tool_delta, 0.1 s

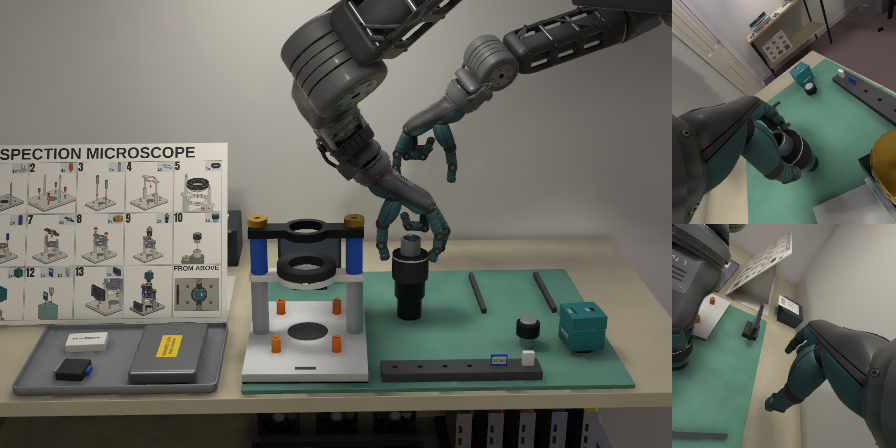R 150 504 1610, 0 100 0, -97 0 25, 54, tips 15 -1 124, 15 94 125, 6 43 74, -10 41 66. L 114 580 1432, 0 100 0, -100 0 -1, 61, tips 15 -8 124, 24 -84 125, 6 -85 125, -10 -40 66. Base. Camera 701, 0 35 94, 100 1 0

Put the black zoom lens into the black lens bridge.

R500500500500500500501t500499500m500500500r500500500 L500500500500500500492t500495500i500505500m500505500r500500499 B500500500
